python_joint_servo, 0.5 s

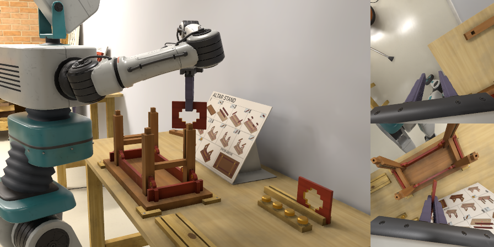R joints 111 44 -93 100 -73 99 109, 449 -204 261, 0 0 -100, 79 61 0, 7. L joints 102 95 -94 125 -87 97 -100, 310 420 159, 0 0 -100, 77 -64 0, 43. Torso joints 339. Base. Camera -432 -1102 494, 68 70 -22, 72 -69 1
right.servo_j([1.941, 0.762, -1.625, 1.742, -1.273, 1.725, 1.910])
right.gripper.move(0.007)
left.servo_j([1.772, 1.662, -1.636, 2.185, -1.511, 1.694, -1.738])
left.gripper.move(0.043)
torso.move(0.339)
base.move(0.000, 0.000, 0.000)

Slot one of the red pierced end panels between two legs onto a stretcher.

right.servo_j([1.996, 0.472, -1.544, 1.704, -1.159, 1.738, 1.854])
right.gripper.move(0.000)
left.servo_j([1.772, 1.663, -1.637, 2.184, -1.512, 1.692, -1.740])
